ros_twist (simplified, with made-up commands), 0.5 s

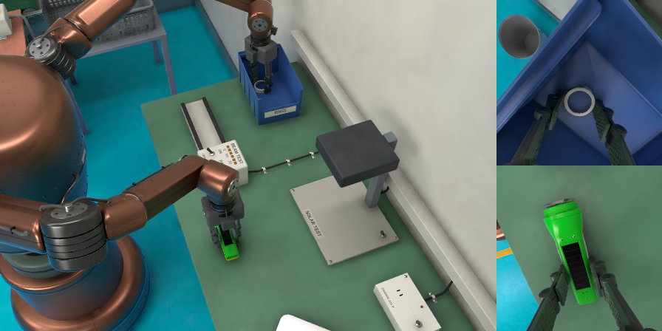R 653 -63 774, 0 0 -100, 88 47 0, 35. L 644 544 778, 0 0 -100, 81 -59 0, 51. Camera 863 -697 1950, -13 60 -79, 98 18 -3

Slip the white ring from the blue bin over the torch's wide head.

right_twist: {linear: {x: -0.004, y: 0.007, z: 0.047}, angular: {x: 0.48, y: 0.24, z: -0.02}}
right_gripper: {position: 0.000}
left_twist: {linear: {x: -0.001, y: -0.001, z: 0.176}, angular: {x: 0.00, y: 0.00, z: 0.00}}
left_gripper: {position: 0.042}
